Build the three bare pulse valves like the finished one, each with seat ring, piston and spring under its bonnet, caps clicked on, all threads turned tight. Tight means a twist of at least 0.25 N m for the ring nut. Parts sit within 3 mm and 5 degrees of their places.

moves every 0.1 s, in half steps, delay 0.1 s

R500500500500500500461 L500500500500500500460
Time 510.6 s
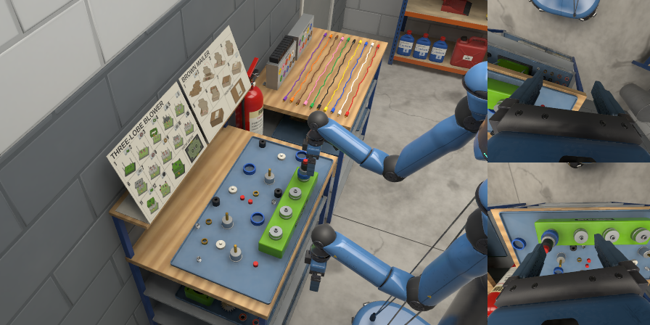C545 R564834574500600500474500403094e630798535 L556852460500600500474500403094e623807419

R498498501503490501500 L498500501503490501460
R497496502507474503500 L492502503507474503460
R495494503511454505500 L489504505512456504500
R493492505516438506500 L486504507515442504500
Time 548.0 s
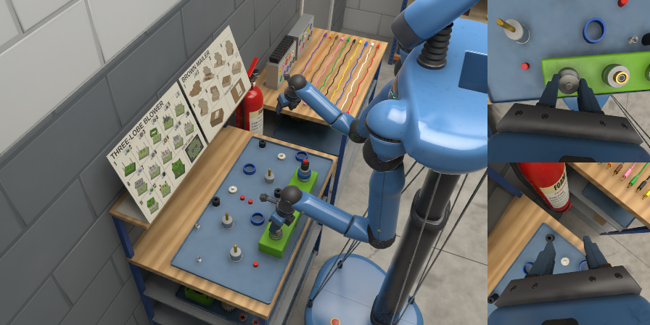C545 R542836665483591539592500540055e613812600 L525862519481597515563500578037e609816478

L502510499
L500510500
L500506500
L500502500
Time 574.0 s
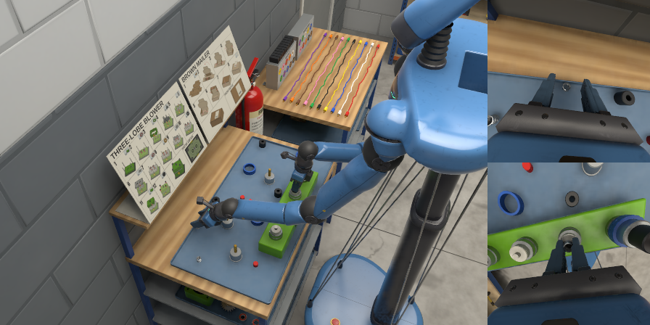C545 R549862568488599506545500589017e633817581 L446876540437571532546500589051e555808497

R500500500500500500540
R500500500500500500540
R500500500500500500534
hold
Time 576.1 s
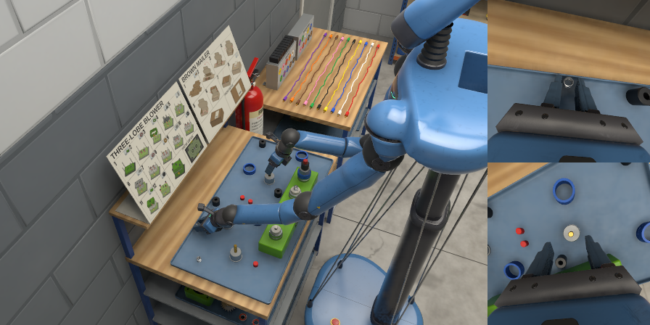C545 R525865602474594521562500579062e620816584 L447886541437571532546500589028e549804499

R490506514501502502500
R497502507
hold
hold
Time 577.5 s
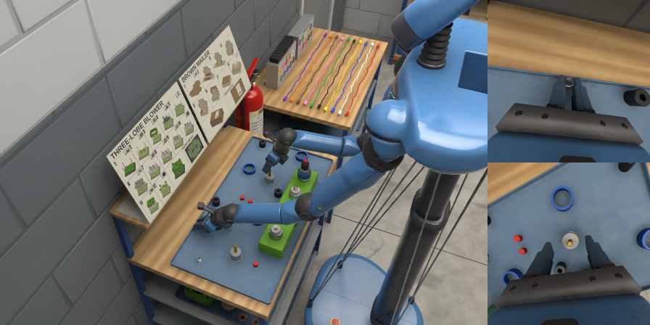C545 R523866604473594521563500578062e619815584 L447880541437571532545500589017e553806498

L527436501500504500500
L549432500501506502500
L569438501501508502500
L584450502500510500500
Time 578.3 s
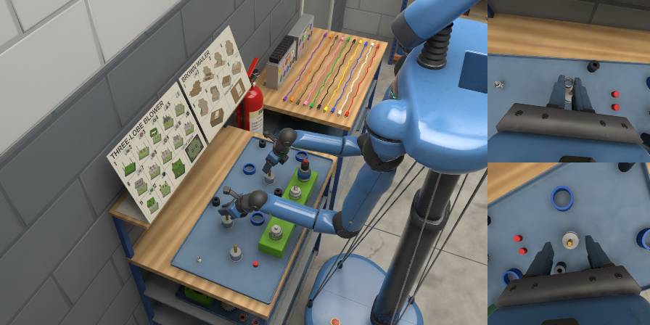C545 R524866604473594521563500578062e619815584 L478860541441571540556500583017e587817487

L602486503500516500500
L600486504500516500500
L600486504502516499500
L602486503502518499500
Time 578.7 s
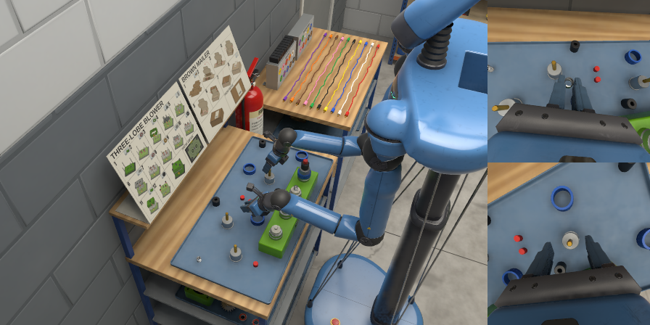C545 R524866604473594521563500578062e619815584 L501857542446571546565500576017e604817479

L602486503500520500500
L600486504500522500500
L597486503500522500500
L590490503502522499500
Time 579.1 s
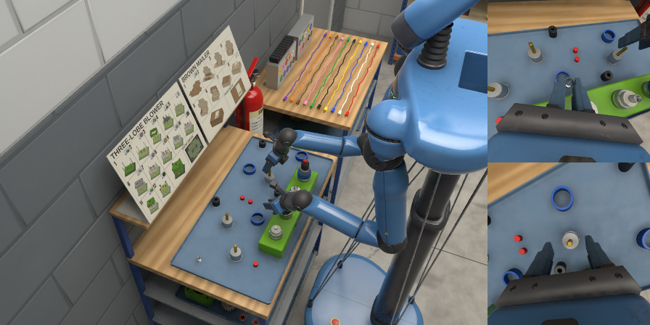C545 R524866604473594521563500578062e619815584 L524853543454571554576501564017e619813469

L577494502502520499500
L556502503500514500500
L534510503500510500500
L516512501
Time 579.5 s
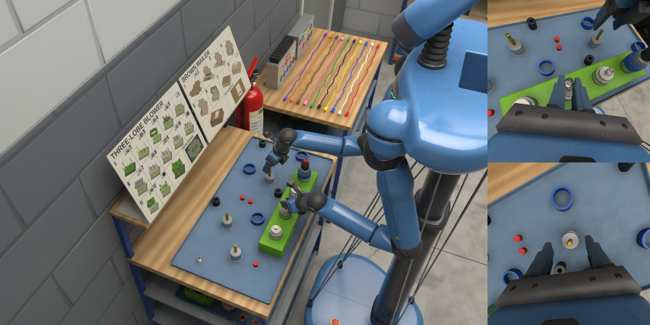C545 R524866604473594522563500578062e619815584 L537854543461571559583500555017e625809462

L504512499
hold
hold
hold
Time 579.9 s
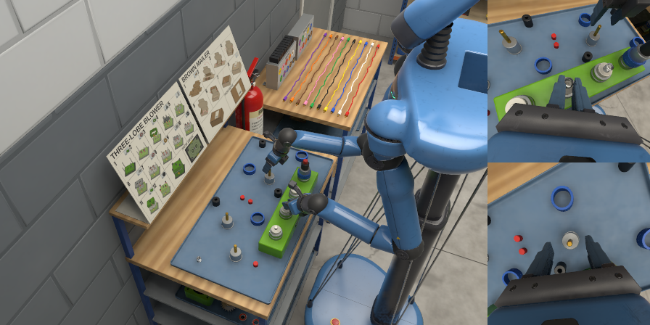C545 R524866604473594521563500578062e619815584 L537855543461571559584500555017e625809462

L500508500
L500514500
L500514500
L500512500
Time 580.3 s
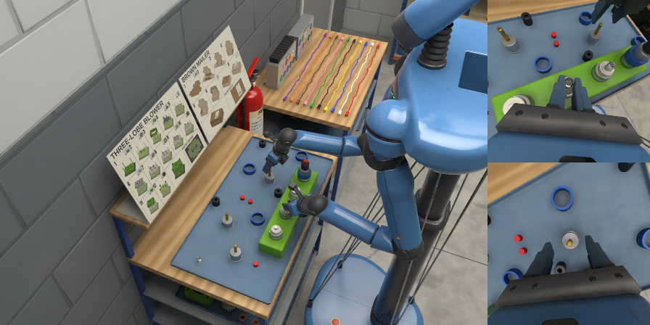C545 R524866604473594521563500578062e619815584 L537858543461571559584500555017e625809462

L500510500
L500508500
L500506500
hold
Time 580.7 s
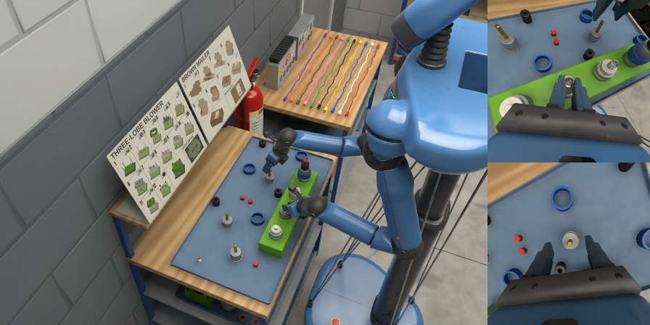C545 R524866604473594521563500578062e619815584 L537860543461571559584500555017e625809462

hold
L500500500500500500519
hold
hold
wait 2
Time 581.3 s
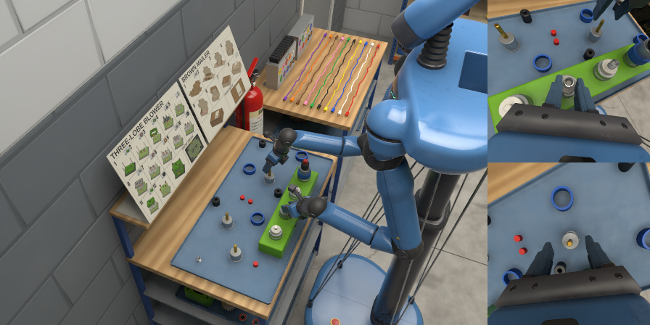C545 R524866604473594521563500578062e619815584 L537860543461571559584500555037e625810462

hold
L500498500
L500484500
L493468497500498500500
L471462486496490498500
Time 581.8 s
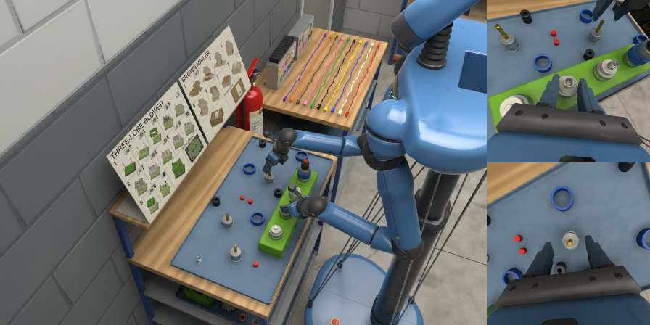C545 R524866604473594521563500578062e619815584 L537857543461571559584500555036e625809463

L448468475495482496500
L427488465493476493500
L411508459489472491500
L407520457488474489500
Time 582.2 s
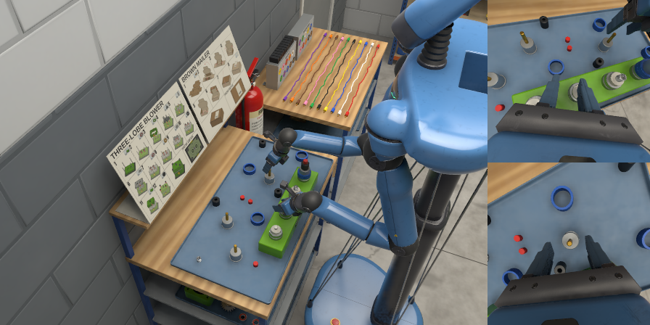C545 R524866604473594522563500578062e619815584 L524853537456575550575500567036e619813472

L409526456486476487500
L412530457486476487500
L413530456488478486500
L414528457488480486500
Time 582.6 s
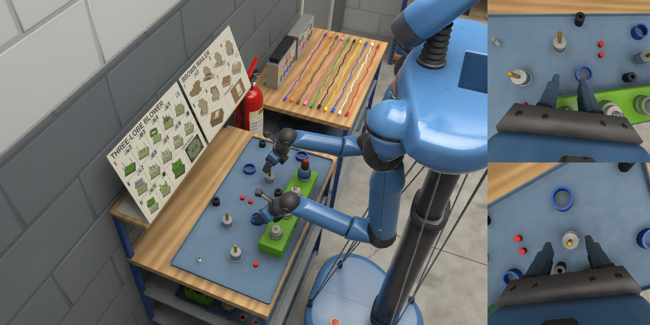C545 R524866604473594521563500578062e619815584 L501860526457584532559500580036e602817481

L414528457489482488500
L413528458491484487500
L414528460492486488500
L414528460493486490500
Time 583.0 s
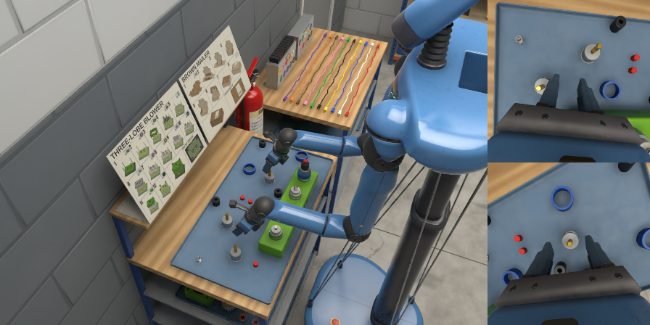C545 R524866604473594521563500578062e619815584 L482866516462590521549500587036e582817487

L415528459493486490500
L414526460494488492500
L415526462495490493500
L424522465497490495500
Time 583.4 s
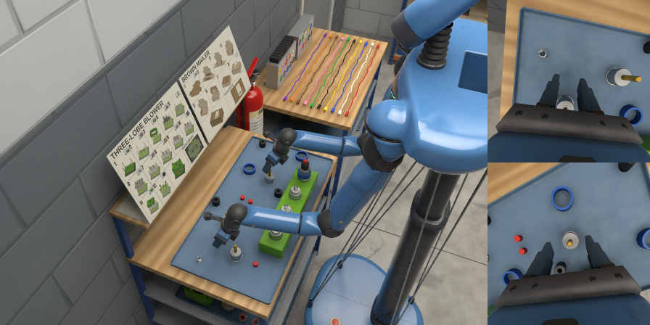C545 R524866604473594521563500578062e619815584 L462873507467593515540500591036e561811488

L436518471499492498500
L452514477500496500500
L467510484500496500500
L479504490
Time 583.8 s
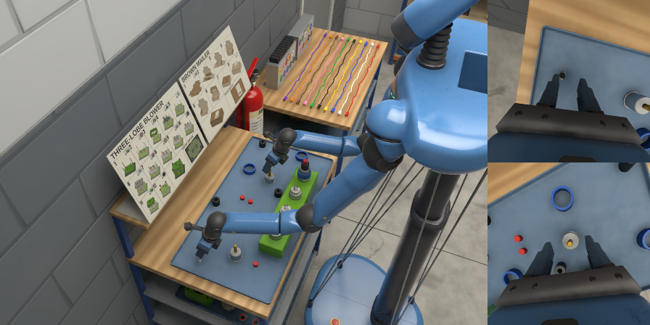C545 R523866604473594521563500578062e619815584 L452876502468594513537500593036e548805488

L489502495
hold
hold
hold
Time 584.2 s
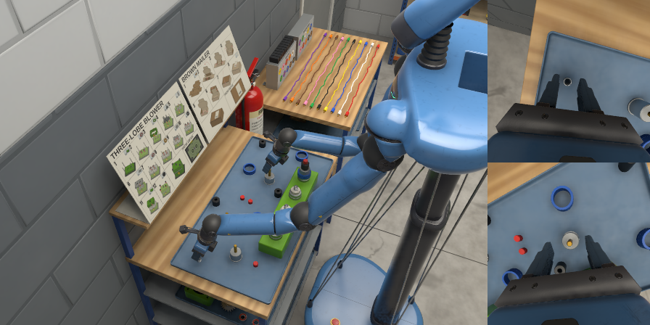C545 R524866604473594521563500578062e619815584 L450877501468594513536500593036e546804488

L500518500
L500536500
L498538501
L500534500
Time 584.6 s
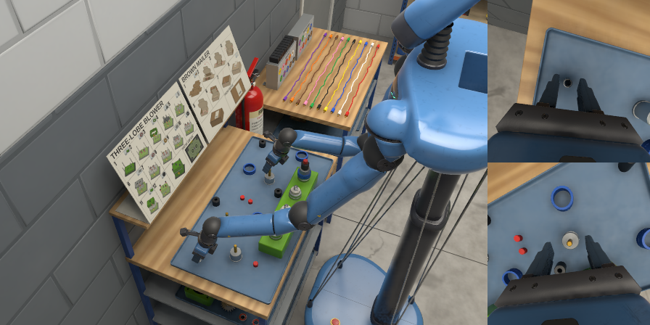C545 R524866604473594521563500578062e619815584 L449883501468594513536500593036e544802488

L501522502
L501512502
hold
hold
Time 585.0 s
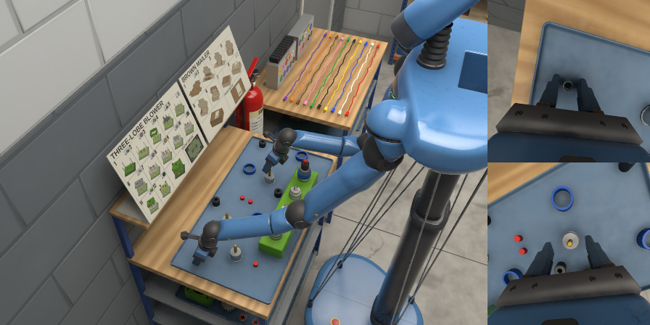C545 R524866604473594521563500578062e619815584 L449887501468594513536500593036e542801488

hold
L502500499499500498500
hold
L500498500500500500475
hold
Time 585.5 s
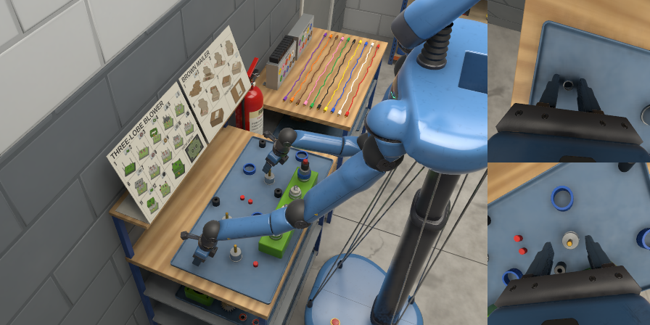C545 R524866604473594521563500578062e619815584 L449887501468594512536500593036e542801488

L500500500
hold
hold
hold
hold
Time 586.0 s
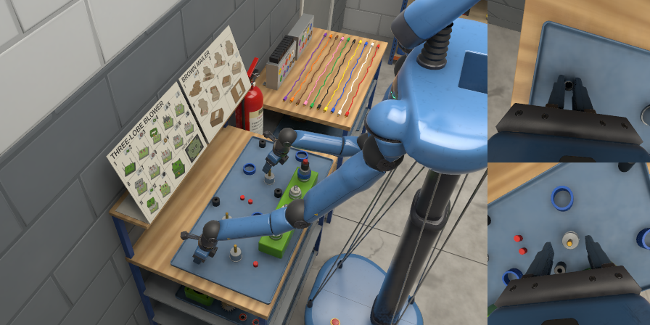C545 R524866604473594521563500578062e619815584 L449887501468594512536500593018e542801488

hold
L500496500
L502482499
L503464501
L512448504
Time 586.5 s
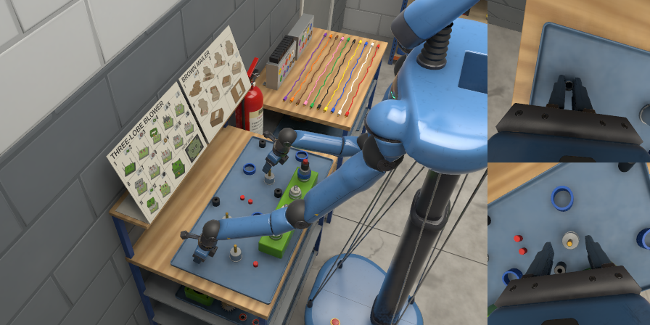C545 R524866604473594521563500578062e619815584 L450884501468594512536500593018e544803488

L526436506500502500500
L548432510
L566434515500504500500
L580448517500506500500
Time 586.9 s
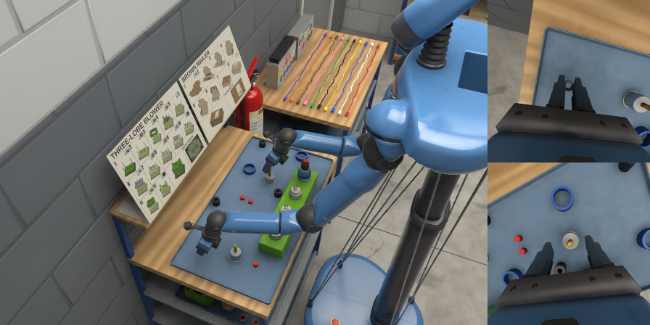C545 R524866604473594521563500578062e619815584 L457870503468594512537500593018e558810488

L590460521500506500500
L592470521500508500500
L595478522501508497500
L596482523501510497500
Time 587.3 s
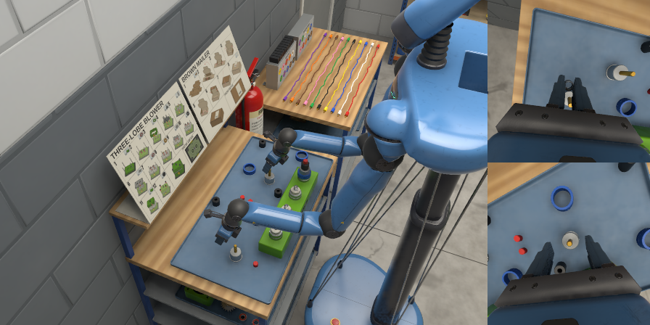C545 R524866604473594521563500578062e619815584 L477861507468594514542501591018e576816487

L596482523500510500500
L596484523500512500500
L598484522502514499500
L598484522501514497500
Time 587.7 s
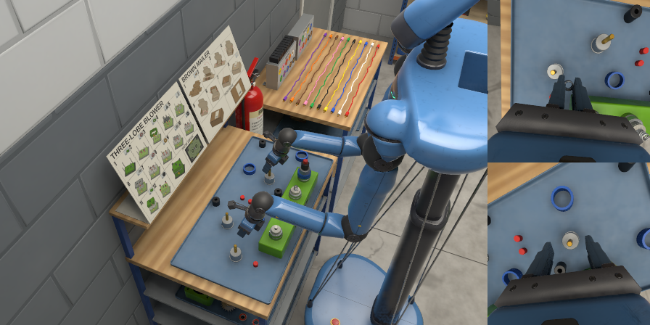C545 R524866604473594521563500578062e619815584 L501857513470594517550501586018e595818484

L595484522499516498500
L585486521500516500500
L573492518502514499500
L552502512502510499500
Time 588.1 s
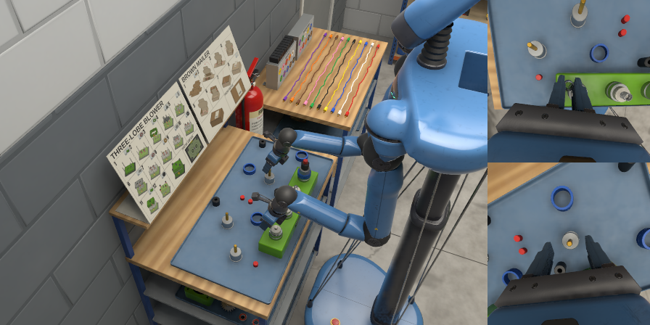C545 R524866604473594521563500578062e619815584 L518854517472594519559501581018e609816478

L533510509502508499500
L516512506
L506510501500502500500
L500506500
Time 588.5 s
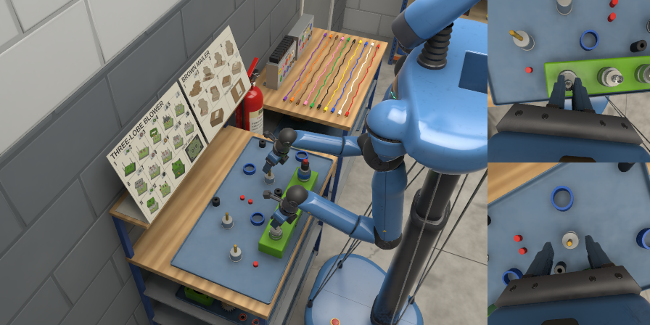C545 R524866604473594521563500578062e619815584 L525856519473594521563500578018e613815476

hold
hold
hold
L500508500
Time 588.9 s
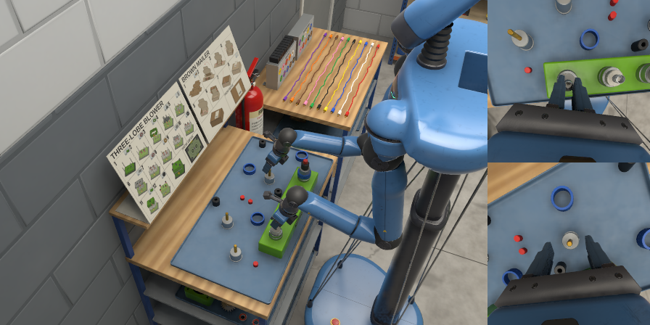C545 R524866604473594521563500578062e619815584 L525856519473594521563500578018e613815476

L500514500
L500514500
L500512500
L500512500
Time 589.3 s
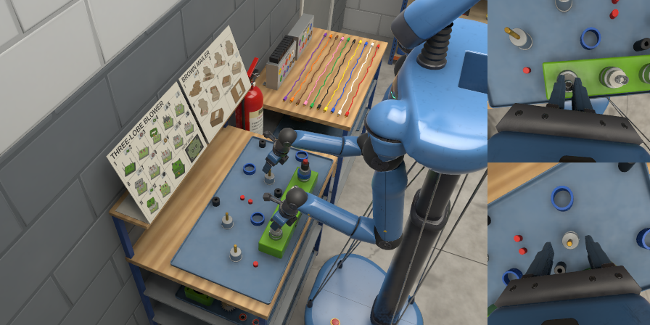C545 R524866604473594521563500578062e619815584 L525860519473594521563500578018e614815476

L500510500
hold
L500502500
hold
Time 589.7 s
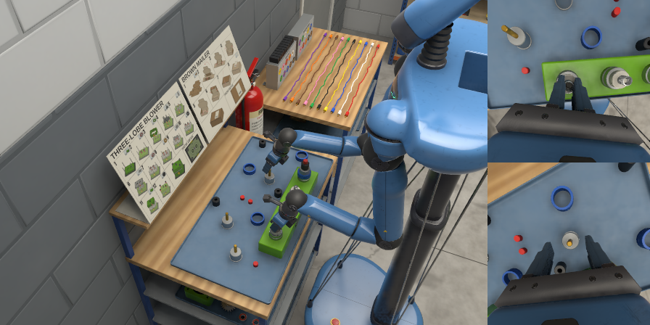C545 R524866604473594521563500578062e619815584 L525861519473594521563500578018e614815476

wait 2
L502500499500500500540
L502500499500500500540
L500498500500500500540
L500498500500500500540
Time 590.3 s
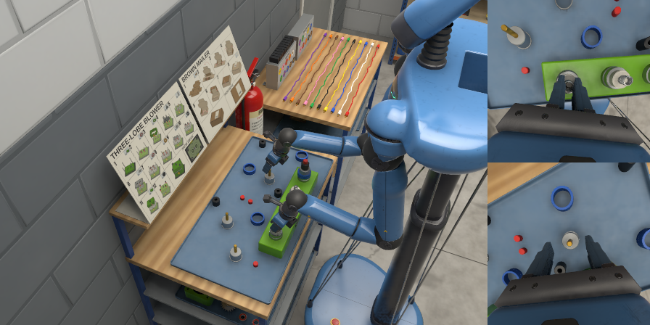C545 R524866604473594521563500578062e619815584 L525861519473594521563500578028e614815476

L500500500500500500527
hold
hold
hold
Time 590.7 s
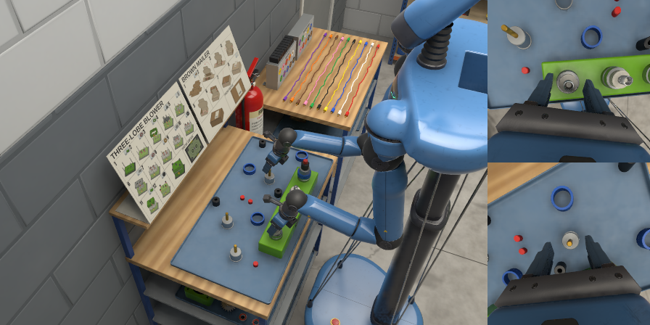C545 R524866604473594521563500578062e619815584 L525861519473594521563500578062e614815476

L500490500
L497472499
L484462494500494500500
L461464486500488500500
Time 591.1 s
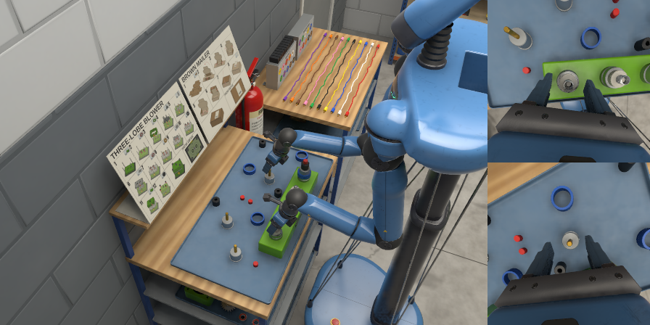C545 R524866604473594521563500578062e619815584 L524857519473594521562500578062e612816477

L434478475500482500500
L414502467499478498500
L406518466499476498500
L406526466500478500500
